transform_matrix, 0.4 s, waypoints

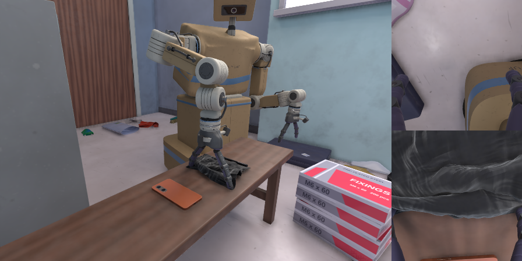R 520 -398 329, 0 0 -100, 99 13 0, 126, tips 0 -86 140, 0 86 141. L 341 280 272, -6 0 -100, 0 -100 0, 126, tips 0 75 146, 0 -74 147. Camera 980 -738 646, -81 51 -29, 53 85 1
right matrix: -0.134 0.991 -0.001 0.520 0.991 0.134 0.001 -0.398 0.001 0.000 -1.000 0.329; gripper: 0.126; thumb: 0.000 -0.086 0.140; index: 0.000 0.086 0.141
left matrix: 0.998 0.000 -0.056 0.341 0.000 -1.000 0.000 0.280 -0.056 0.000 -0.998 0.272; gripper: 0.126; thumb: 0.000 0.075 0.146; index: 0.000 -0.074 0.147

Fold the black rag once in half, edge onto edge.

right matrix: -0.063 0.998 0.001 0.523 0.998 0.063 0.003 -0.409 0.003 0.002 -1.000 0.328; thumb: 0.000 -0.073 0.147; index: 0.000 0.070 0.148
left matrix: 0.998 0.000 -0.057 0.342 0.000 -1.000 0.000 0.280 -0.057 0.000 -0.998 0.272
